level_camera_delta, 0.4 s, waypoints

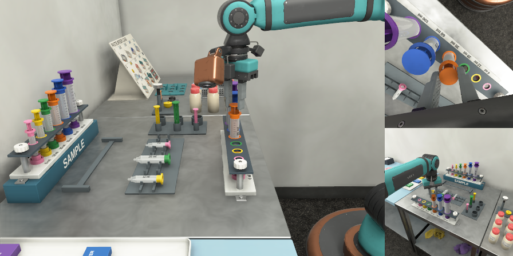R 105 270 869, 0 100 -1, 76 0 -65, 28. Camera 430, -1 36 93, 100 4 0

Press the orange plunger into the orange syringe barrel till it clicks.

R500500500501500500515
